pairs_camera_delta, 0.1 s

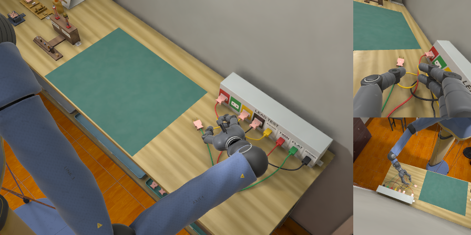R 149 32 1380, -19 -30 94, 88 -47 3, 29, tips 0 -27 177, 15 25 178, -15 25 178. Base. Camera 1261, 0 -56 -83

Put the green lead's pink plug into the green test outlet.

position x=-36 y=-10 z=+14 rotation rx=-1.0 ry=-5.1 rz=-6.1 grip=-1 thumb thumb_x=+0 thumb_y=+0 thumb_z=+0 index index_x=+0 index_y=+0 index_z=+0 middle middle_x=+0 middle_y=-1 middle_z=-1 | base forward=+0 left=+0 turn_left=+0.0
